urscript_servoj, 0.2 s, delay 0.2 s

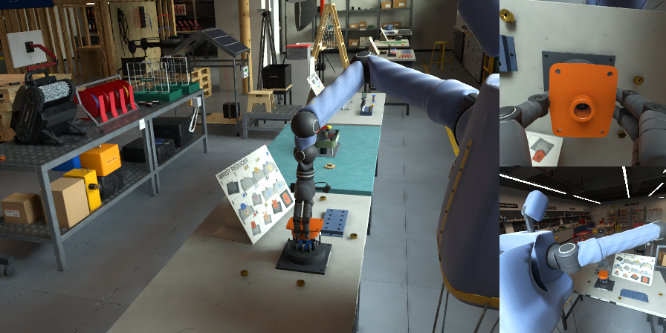R joints 107 53 -119 128 -71 -1 72, 584 -281 133, 0 3 -100, -2 100 3, 86, tips 0 -57 176, 15 51 178, -15 51 178. Torso joints 772. Base. Camera 282 1133 871, 31 -89 -33, -95 -31 -5
servoj([1.8641, 0.9182, -2.0692, 2.2362, -1.2336, -0.0191, 1.2494])
rq_move(111)
set_thumb([0.000, -0.057, 0.176])
set_index([0.015, 0.051, 0.178])
set_middle([-0.015, 0.051, 0.178])
set_torso([0.772])
set_base([0.000, 0.000, 0.0000])

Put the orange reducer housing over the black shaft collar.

servoj([1.8329, 0.9252, -2.0890, 2.2171, -1.2144, -0.0616, 1.2250])
rq_move(136)
set_thumb([0.000, -0.040, 0.175])
set_index([0.015, 0.034, 0.176])
set_middle([-0.015, 0.034, 0.176])
set_base([0.000, 0.000, -0.0003])
